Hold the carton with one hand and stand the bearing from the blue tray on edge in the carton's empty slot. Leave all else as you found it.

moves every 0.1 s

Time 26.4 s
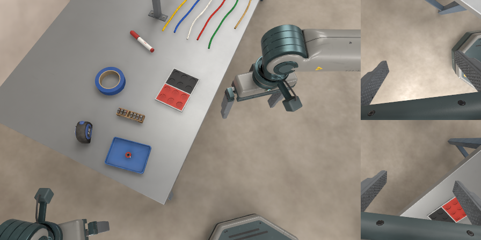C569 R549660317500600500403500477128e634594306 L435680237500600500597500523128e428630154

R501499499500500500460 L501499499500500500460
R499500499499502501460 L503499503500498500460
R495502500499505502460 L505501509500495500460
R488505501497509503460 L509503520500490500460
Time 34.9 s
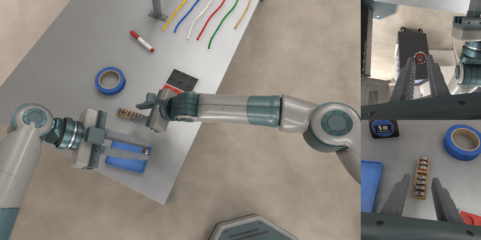C569 R463699331433571522532500595042e588632292 L480656286576564495507500600022e433596205

R502519500500501500500
R502523500
R502520499
R502514499
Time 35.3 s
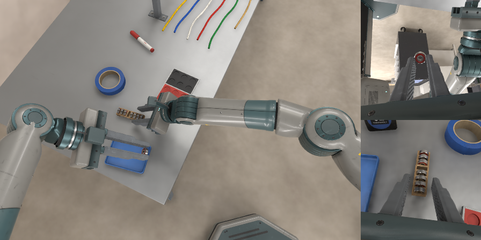C569 R463706331433571523532500595042e587637290 L480656286576564495507500600022e433596205

hold
hold
hold
R502499498500500500480
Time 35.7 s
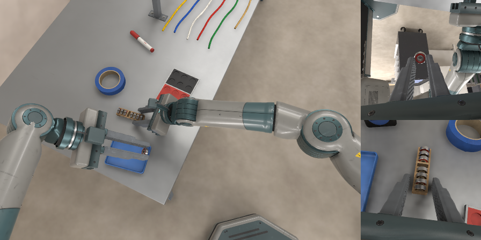C569 R463708331433571523533500595042e587638290 L480656286576564495507500600022e433596205

hold
hold
hold
R502498498
R502493498
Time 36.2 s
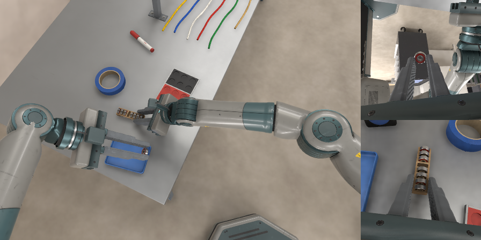C569 R463709331433571523533500595028e587638290 L480656286576564495507500600022e433596205

R503488497501500501500
R507479492501499504500
R512473484502498507500
R518473475502496511500
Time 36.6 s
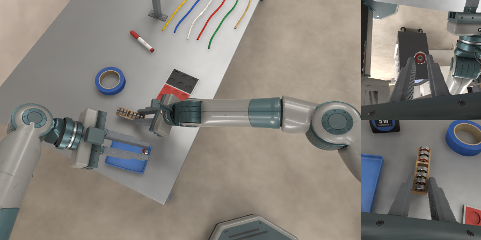C569 R464702329430567524532500595028e591634293 L480656286576564495507500600022e433596205

R522475468502494513500
R525479461502493515500e553525526
R527477456502492518500e562551523
R530475454502492520500e564567516 L501499500
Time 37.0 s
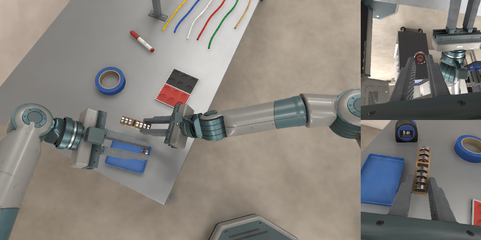C569 R472695316418554520524502597028e608637302 L480656286576564495507500600022e433596205

R531472454503492522500e562571507
R532471453504492522500e557578496
R532471452504492522500e552587483
R533472453504492521500e548591472 L505500498
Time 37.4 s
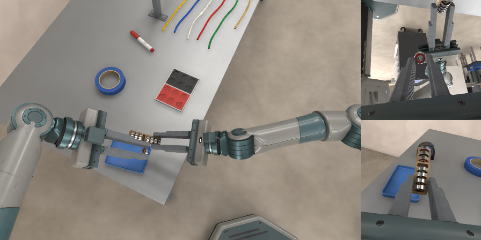C569 R482686300406532513515502599028e627661302 L480656286576564495507500600022e433596205

R533473454504493521500e541590462 L512503498
R531475459504494519500e534578459 L522508498
R525480467503495516500e524561463 L531513498
R518486478502496512500e516540473 L533517498
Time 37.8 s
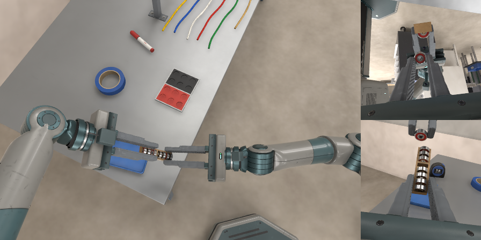C569 R491679287401513508508500600028e639687290 L487659286576565495507500600022e433596206

R510493488 L526519498
L516517498
L507512499
L502507499
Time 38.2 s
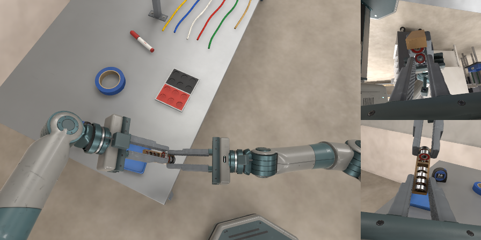C569 R492678286401509506506500600028e642692286 L492664285576564495507500600022e433597207

hold
hold
hold
L500500499
L498502499500500501500
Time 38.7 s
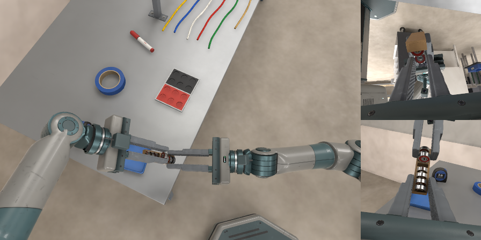C569 R492678285401509506506500600028e642692286 L492665285576564495507500600022e433598207

L496505499
L495506500
L495507500500500501500
L495506500
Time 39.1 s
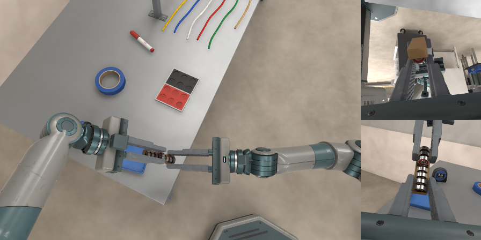C569 R492678285401509506506500600028e642692286 L490668286576565495507500600022e433598207

R501498499 L497505499
L498503499
L499502499
hold
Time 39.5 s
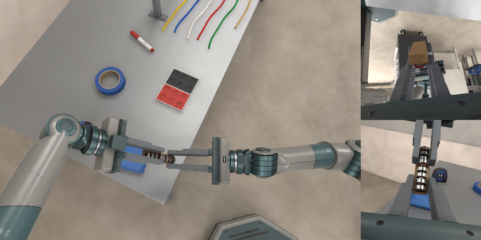C569 R492678285401509506506500600028e642692286 L489669286575565495507500600022e433599208

hold
hold
L501499499500500500513
hold
